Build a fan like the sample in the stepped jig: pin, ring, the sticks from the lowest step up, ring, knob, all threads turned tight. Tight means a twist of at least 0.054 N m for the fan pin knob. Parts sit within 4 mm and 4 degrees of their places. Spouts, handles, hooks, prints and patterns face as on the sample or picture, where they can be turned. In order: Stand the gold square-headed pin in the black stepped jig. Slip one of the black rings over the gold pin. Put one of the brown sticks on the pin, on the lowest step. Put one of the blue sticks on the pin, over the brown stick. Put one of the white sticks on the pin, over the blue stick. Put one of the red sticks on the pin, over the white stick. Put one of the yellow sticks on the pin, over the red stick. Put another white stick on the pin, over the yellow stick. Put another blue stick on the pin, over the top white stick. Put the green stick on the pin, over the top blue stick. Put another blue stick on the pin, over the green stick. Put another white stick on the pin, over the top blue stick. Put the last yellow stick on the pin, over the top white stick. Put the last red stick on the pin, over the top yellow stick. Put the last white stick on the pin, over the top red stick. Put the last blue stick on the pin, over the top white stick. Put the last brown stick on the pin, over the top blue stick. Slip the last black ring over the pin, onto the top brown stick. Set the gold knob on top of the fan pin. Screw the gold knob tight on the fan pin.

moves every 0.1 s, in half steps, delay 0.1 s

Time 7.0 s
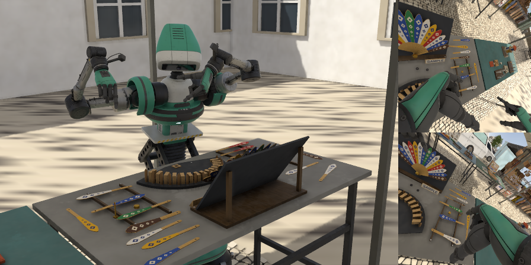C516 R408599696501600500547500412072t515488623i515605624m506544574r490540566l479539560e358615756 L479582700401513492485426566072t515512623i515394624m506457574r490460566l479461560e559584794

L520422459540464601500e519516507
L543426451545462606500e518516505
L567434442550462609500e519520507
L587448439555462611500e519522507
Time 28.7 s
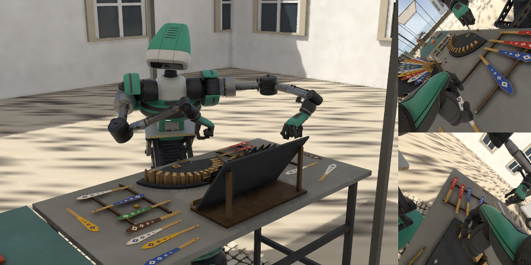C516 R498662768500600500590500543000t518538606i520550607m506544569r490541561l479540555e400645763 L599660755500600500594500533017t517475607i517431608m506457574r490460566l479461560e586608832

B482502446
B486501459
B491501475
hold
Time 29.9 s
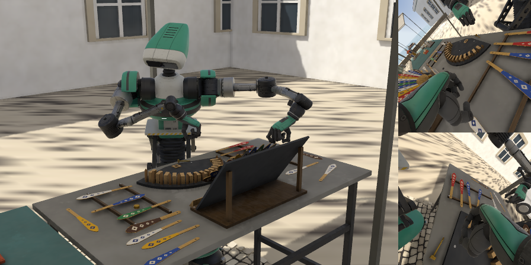C516 R488662770500600500595500532000t518538606i520550607m506544569r490541561l479540555e390645777 L586660744500600500598500522017t517475607i517431608m506457574r490460566l479461560e583608823

R495548495
R490572494500502500500
R490580492
R490568492500502500500
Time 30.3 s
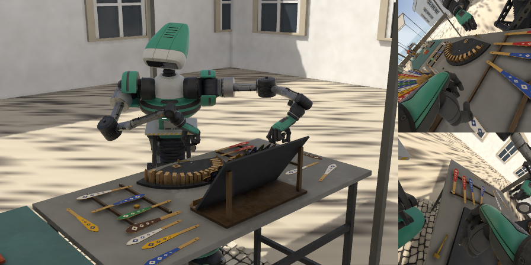C516 R486675769500600500595500531000t518538606i520550607m506544569r490541561l479540555e387650780 L586660744500600500598500522017t517475607i517431608m506457574r490460566l479461560e583608823

R495546495
R498522499
hold
R500500500
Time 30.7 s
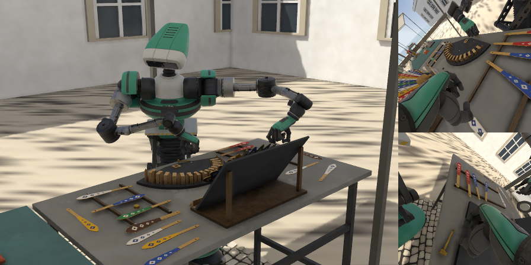C516 R485682768500600500595500530000t518538606i520550607m506544569r490541561l479540555e386652782 L586660744500600500598500522017t517475607i517431608m506457574r490460566l479461560e583608823

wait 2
R495512497500504500500
R493524496500508500500
R493532496500510500500
R493532496500508500500
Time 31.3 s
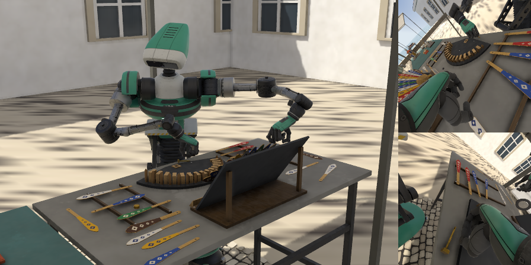C516 R484686767500600500596500526000t518538606i520550607m506544569r490541561l479540555e384654784 L586660744500600500598500522017t517475607i517431608m506457574r490460566l479461560e583608823

R495526497
R498520499498502501500
R500516500
R500514500
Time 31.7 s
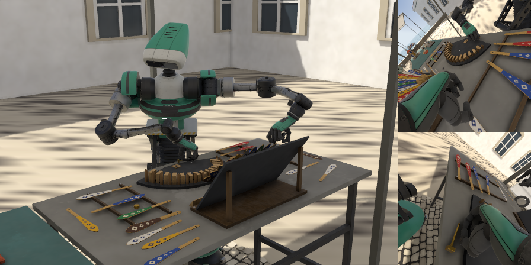C516 R483690767500600500597500524000t518538606i520550607m506544569r490541561l479540555e383656785 L586660744500600500598500522017t517475607i517431608m506457574r490460566l479461560e583608823

R500508500
hold
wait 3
R499500502500498500500
R498498507500496500500
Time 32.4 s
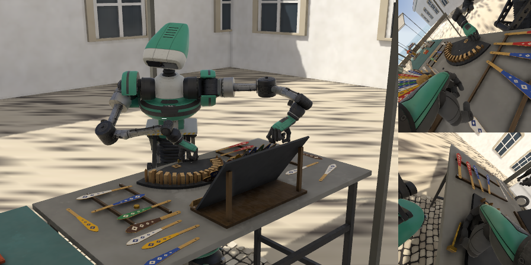C516 R483691767500600500597500524000t518538606i520550606m506544569r490541561l479540555e383656785 L586660744500600500598500522017t517475607i517431608m506457574r490460566l479461560e583608823

R496498509500494500500
R497498511500492500500
R499498511500488500500
R499498511500482500500
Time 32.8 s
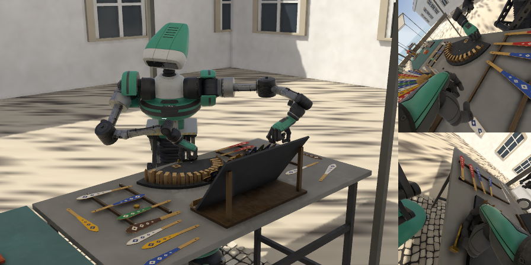C516 R483691769500600500595500530000t518538606i520550607m506544569r490541561l479540555e383656785 L586660744500600500598500522017t517475607i517431608m506457574r490460566l479461560e583608823

R499500511500478500500
R499500511500476500500
R497500511500476500500
R497498511500476500500
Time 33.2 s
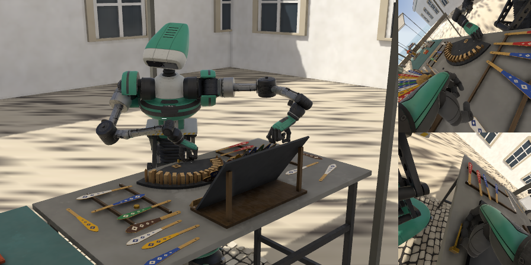C516 R483691771500600500589500545000t518538606i520550607m506544569r490541561l479540555e385655784 L586660744500600500598500522017t517475607i517431608m506457574r490460566l479461560e583608823

R496498509500478500500
R498500509500482500500
R499500504500488500500
R499500502500492500500
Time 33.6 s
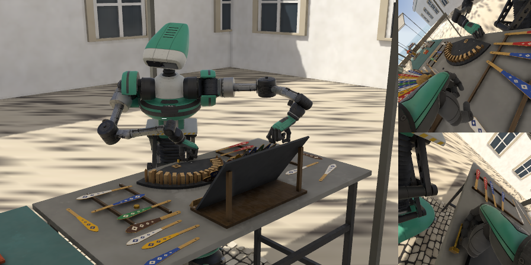C516 R482691773500600500582500557000t518538606i520550607m506544569r490541561l479540555e387655784 L586660744500600500598500522017t517475607i517431608m506457574r490460566l479461560e583608823

hold
hold
R502496499
R503490497
R503480497
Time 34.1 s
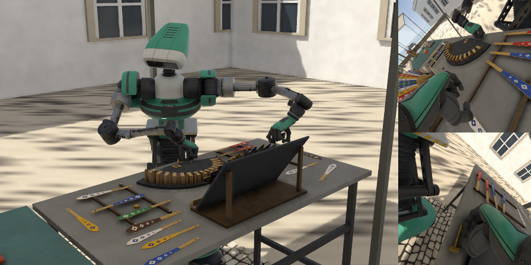C516 R482691773500600500582500558000t518538606i520550607m506544569r490541561l479540555e387654783 L586660744500600500598500522017t517475607i517431608m506457574r490460566l479461560e583608823

R501476498
R500482500
hold
hold
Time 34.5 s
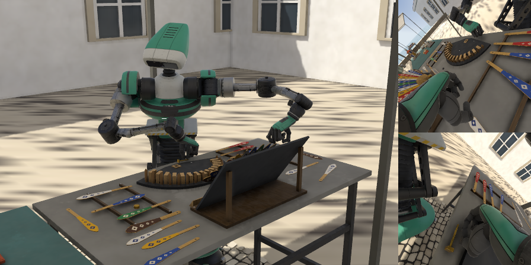C516 R483687772500600500582500558000t518538606i520550607m506544569r490541561l479540555e388653782 L586660744500600500598500522017t517475607i517431608m506457574r490460566l479461560e583608823

hold
R498482501500512500500t500501499i499500500
R496468501498526499500t500498500i499505501m500500502r500500502l500500502
R493472504493546496500t500494502i498510501m500499504r500499504
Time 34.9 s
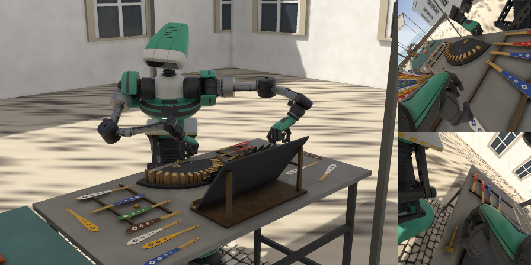C516 R482684772500600499586500551000t517538606i519552607m506544569r490541561l479540555e386653782 L586660744500600500598500522017t517475607i517431608m506457574r490460566l479461560e583608823

R491486505490562494500t500493501i499511501m500499505r500499505e447502519
R491496506488572495500r500499503l500500502e451506524
R493498506487574499500e469512523
R493498506487576499500
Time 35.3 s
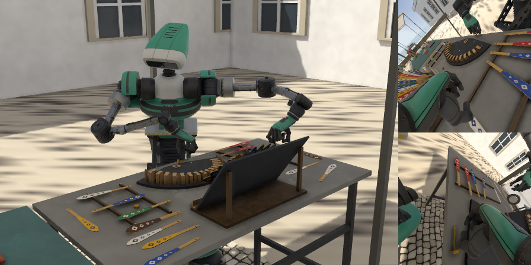C516 R481682773500599490600501506007t517531607i518562608m506543574r490540566l478540558e377654787 L586660744500600500598500522017t517475607i517431608m506457574r490460566l479461560e583608823

R495498504488576501500l500499501
R494498502486576504500
R496496501487574506500
R496498501488574508500l501500501
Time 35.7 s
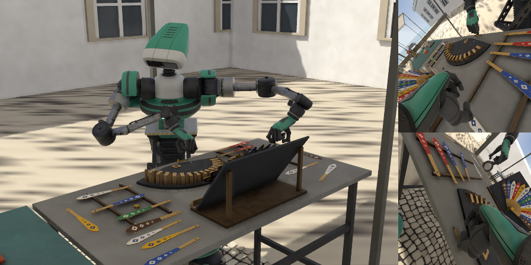C516 R479682773491598483589500454007t517531607i518563608m506543574r490540566l478539559e381659790 L586660744500600500598500522017t517475607i517431608m506457574r490460566l479461560e583608823

R496498501490572509500
R496500501492562508500
R496500501494546508500
R498500501497526505500
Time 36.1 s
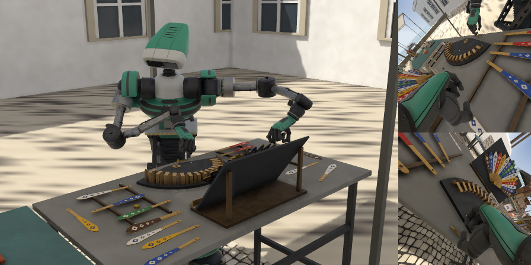C516 R478681773480597484561499421007t517531607i518563608m506543574r490540566l479539560e393664790 L586660744500600500598500522017t517475607i517431608m506457574r490460566l479461560e583608823

hold
hold
hold
hold
R501516502
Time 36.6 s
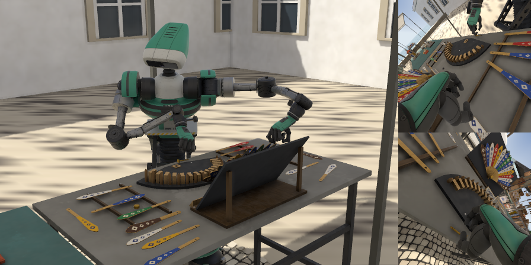C516 R478681773478596484558500418007t517531607i518563608m506543574r490540566l479539560e395664790 L586660744500600500598500522017t517475607i517431608m506457574r490460566l479461560e583608823

R501534502
R501540502
R501534502500498500500e488502503
R498526501
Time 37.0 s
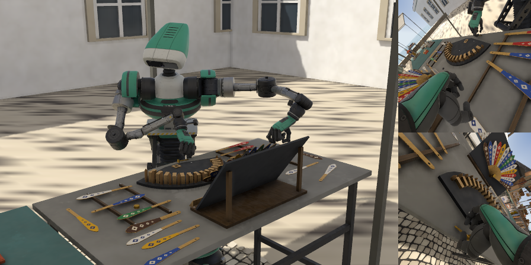C516 R478688774478596484558500418007t517531607i518563608m506543574r490540566l479539560e393665791 L586660744500600500598500522017t517475607i517431608m506457574r490460566l479461560e583608823

R498520501
R500512500
hold
Ri499500501
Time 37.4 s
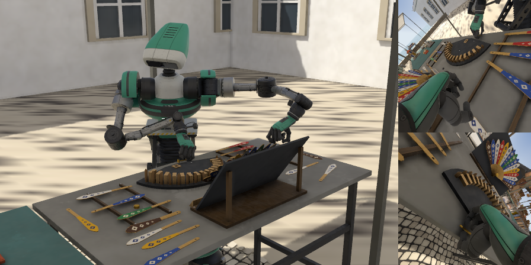C516 R478691773478596484559500419007t517531606i518562607m506543574r490540566l479539560e392665792 L586660744500600500598500522017t517475607i517431608m506457574r490460566l479461560e583608823

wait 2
Rt500505500i500496501
hold
R500502500i500496501
Ri500496501
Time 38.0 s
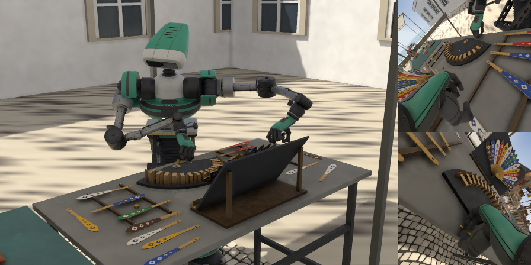C516 R478691773478596484559499419001t517535606i518559607m506543574r490540566l479539560e392665792 L586660744500600500598500522017t517475607i517431608m506457574r490460566l479461560e583608823

Rt500501500i500495500
Rt500501500
Rt500502500i500495500
Rt500503500i500496500
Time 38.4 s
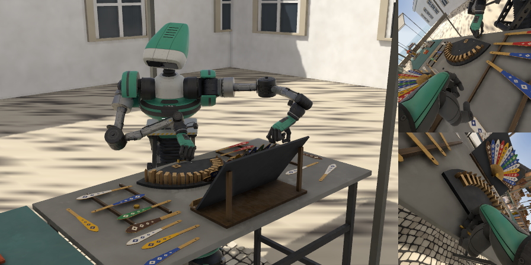C516 R478691773478596484559500419000t517537606i519555607m506543574r490540566l479539560e392665792 L586660744500600500598500522017t517475607i517431608m506457574r490460566l479461560e583608823

hold
Rt501500499i500499500
Rt501502498i501497498m500500498r500501498l500500498
Rt501503498m500500497r500500497
Rm500500497l500500497
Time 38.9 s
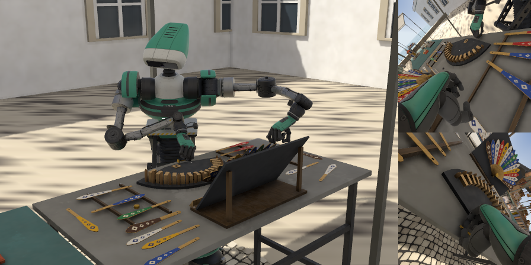C516 R478691773478596484558500419000t518538606i519553607m506543572r490540564l479539558e392665792 L586660744500600500598500522017t517475607i517431608m506457574r490460566l479461560e583608823

R499502502i500497499m500500497r500500497
Rm500500497r500500497l500500498
Rm500500497r500500497l500501498
Rm500500497r500500497l501501498
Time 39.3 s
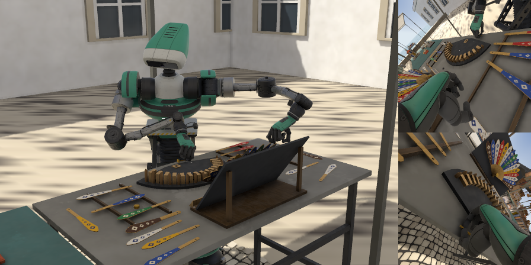C516 R478691773478596484559500419000t518538606i519553607m507543568r490540560l479540555e392665792 L586660744500600500598500522017t517475607i517431608m506457574r490460566l479461560e583608823

hold
Rm500501497r500501498l500501498
hold
hold
Rr499501499l500500499
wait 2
R498498501
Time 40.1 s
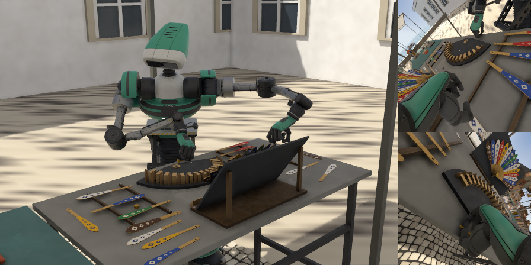C516 R478691773478596484559500419000t518538606i519553607m507544565r490541557l478541552e392665792 L586660744500600500598500522017t517475607i517431608m506457574r490460566l479461560e583608823

R498490501
R498480501r500501500
R500470500t500502499i500498499m500500501r500501501l500500501
R503464495m500500502r500500502
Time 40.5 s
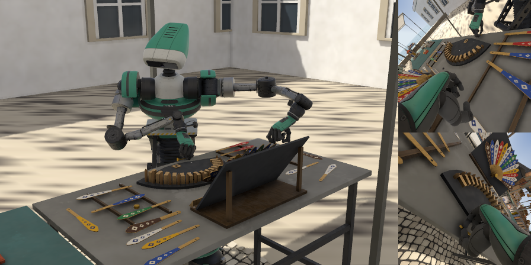C516 R478687773478596484558500419000t518537606i519553607m507544565r490542558l478541552e393665791 L586660744500600500598500522017t517475607i517431608m506457574r490460566l479461560e583608823

R505464486l501499502
R507470473m500500502
R514480461
R518486452
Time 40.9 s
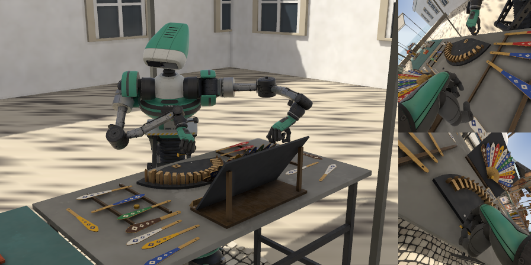C516 R480681768478596484559500419000t517537606i519553608m507544567r490541560l479540554e395663788 L586660744500600500598500522017t517475607i517431608m506457574r490460566l479461560e583608823

R517488448498500501500
R517488448
R517490450
R516492452e512482484
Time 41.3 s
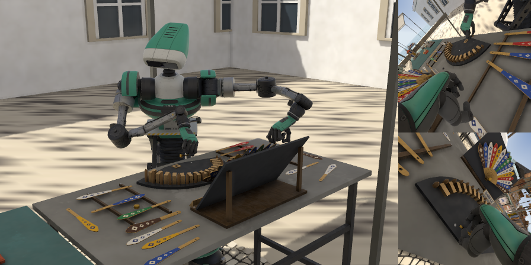C516 R483679758477596484559500419000t517537606i519553608m507544567r490541560l479540554e399660786 L586660744500600500598500522017t517475607i517431608m506457574r490460566l479461560e583608823

R514492459
R509494473
R503496489
hold
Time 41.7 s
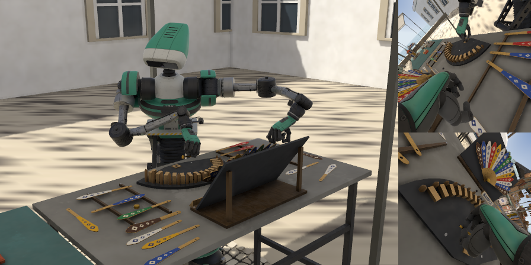C516 R485678752478596484559500419000t517537606i519553608m507544567r490541560l479540554e400658784 L586660744500600500598500522017t517475607i517431608m506457574r490460566l479461560e583608823

hold
hold
hold
R489496489503510497500
R477490475505520495500
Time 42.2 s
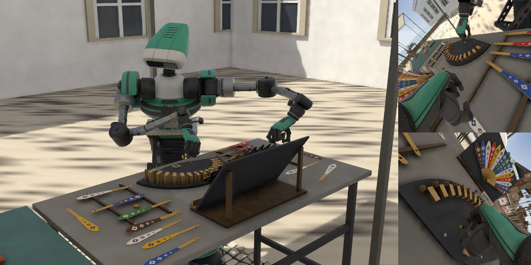C516 R485678752478596484558500419000t517537606i519553608m507544567r490541560l479540554e400658784 L586660744500600500598500522017t517475607i517431608m506457574r490460566l479461560e583608823

R465484462506528490500
R459480455505534488500
R456480452507538488500e482492495
R454480452507538488500e475478486
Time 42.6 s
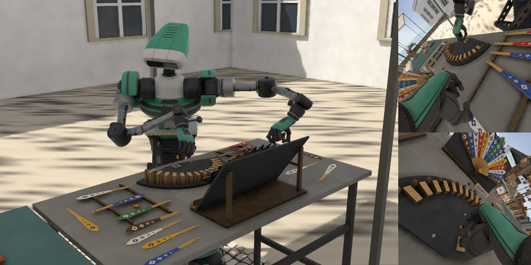C516 R478675744483598492540500408000t517537606i519553608m507544567r490541560l479540554e397657784 L586660744500600500598500522017t517475607i517431608m506457574r490460566l479461560e583608823

R454478452505538486500e474480488
R454478454502538485500e480490495
R454480454502538485500
R457480456500536485500
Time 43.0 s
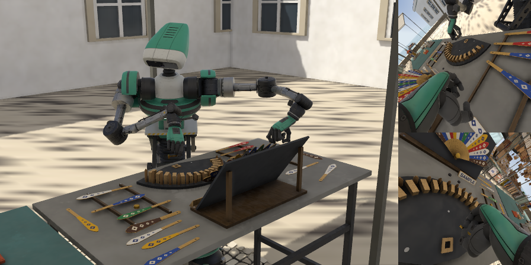C516 R468671735492600499513500401000t517537606i519553608m507544567r490541560l479540554e393655782 L586660744500600500598500522017t517475607i517431608m506457574r490460566l479461560e583608823

R460482461501530481500
R467488472500524477500
R479494485499514473500
R490498494498506471500
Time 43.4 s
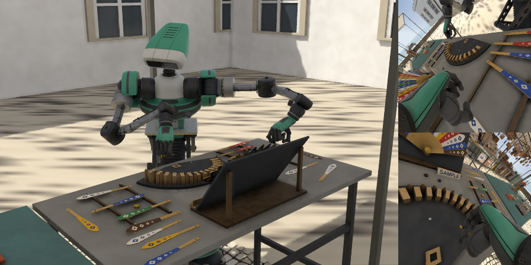C516 R462668728506600500493500400000t517537606i519553608m507544567r490541560l479540554e389657785 L586660744500600500598500522017t517475607i517431608m506457574r490460566l479461560e583608823

R494502500498502469500
R494502502498500469500
R494504502498500469500
R494504500498500469500e478532541
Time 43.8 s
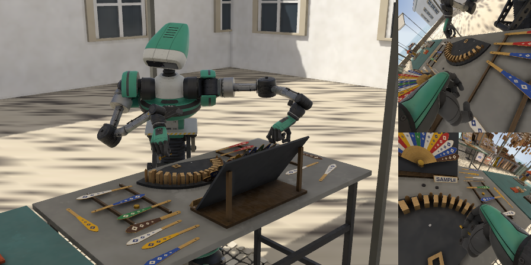C516 R461668727528596498492500400000t517537606i519553608m507544567r490541560l479540554e383662791 L586660744500600500598500522017t517475607i517431608m506457574r490460566l479461560e583608823

R496504501498500469500
R496504501498500469500
R496504501498500469500
R494504500498500469500
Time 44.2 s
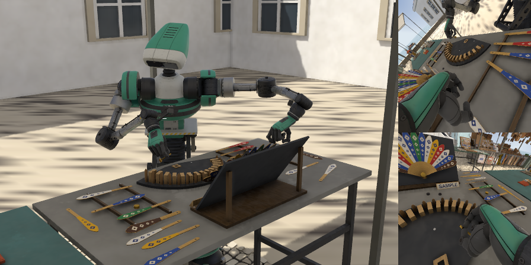C516 R461669727548588496492500400000t517537606i519553608m507544567r490541560l479540554e379668800 L586660744500600500598500522017t517475607i517431608m506457574r490460566l479461560e583608823

R494504502498500469500
R496504501498502469500
R496506501498500469500
R496506501496500470500
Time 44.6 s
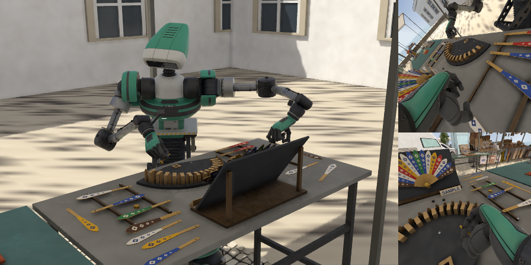C516 R461669727565576495492500400000t517537606i519553608m507544567r490541560l479540554e375672809 L586660744500600500598500522017t517475607i517431608m506457574r490460566l479461560e583608823

R496506501498500469500
R498504501498500469500
R498506501498500469500
R496506501498500469500
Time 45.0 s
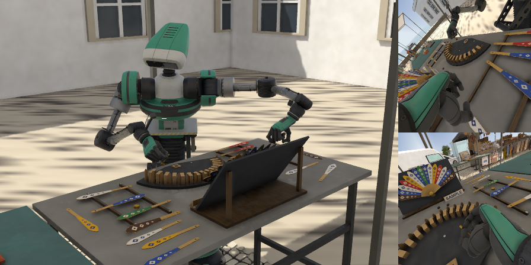C516 R461670727580560494492500400000t517537606i519553608m507544567r490541560l479540554e374675817 L586660744500600500598500522017t517475607i517431608m506457574r490460566l479461560e583608823

R496508501498500469500
R496508499498500469500
R498508501498500469500
R498506501498502469500
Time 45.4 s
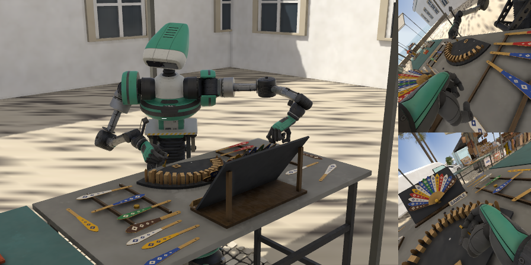C516 R461671727591541493492500400000t517537606i519553608m507544567r490541560l479540554e372677823 L586660744500600500598500522017t517475607i517431608m506457574r490460566l479461560e583608823

R498506501498502469500
R498510501499500473500
R498514499500500484500
R498520499
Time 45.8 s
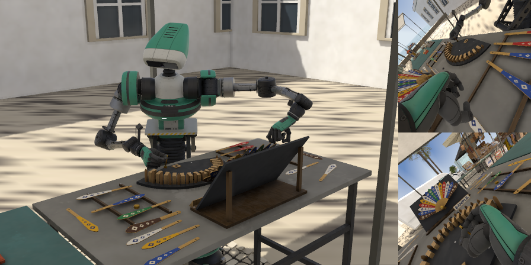C516 R461672727597522492492500400000t517538606i519553608m507544567r490541560l479540554e370677826 L586660744500600500598500522017t517475607i517431608m506457574r490460566l479461560e583608823

R500520500499500498500
R501518502
R501510502
hold
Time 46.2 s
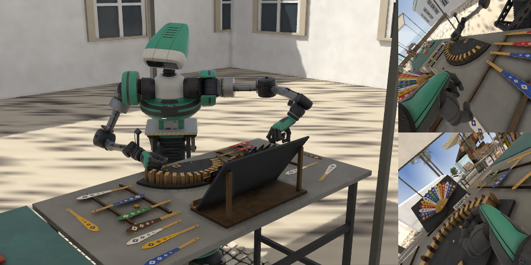C516 R461676727597521492492500400000t517538606i519553608m507544567r490541560l479540554e370676826 L586660744500600500598500522017t517475607i517431608m506457574r490460566l479461560e583608823

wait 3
R500500500
R500502500
R500504500
hold
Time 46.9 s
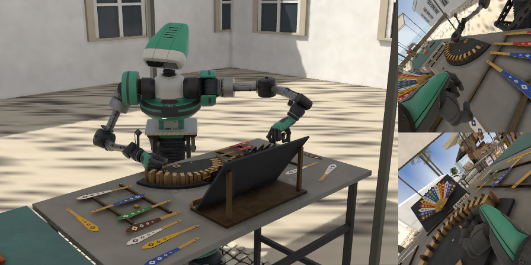C516 R461676727597521492492500400000t517538606i519553608m507544567r490541560l479540554e370676826 L586660744500600500598500522017t517475607i517431608m506457574r490460566l479461560e583608823

hold
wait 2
Rt500501500i500499499
Rt499500500i500499500
Rt500499500i500501500
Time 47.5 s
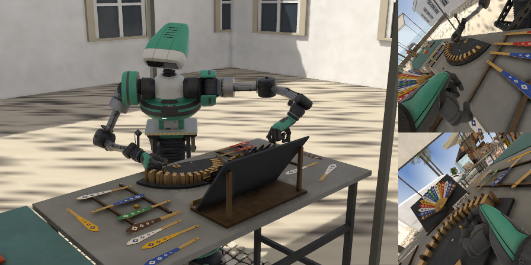C516 R461677727597521492492500400000t517537606i519553608m507544567r490541560l479540554e369676826 L586660744500600500598500522017t517475607i517431608m506457574r490460566l479461560e583608823

Rt500498500i500502500
Rt501497500i500503500
Rt500493500i499509500m500500502r500500502l500500502
Rt499489499i498513500r500500503l500498503
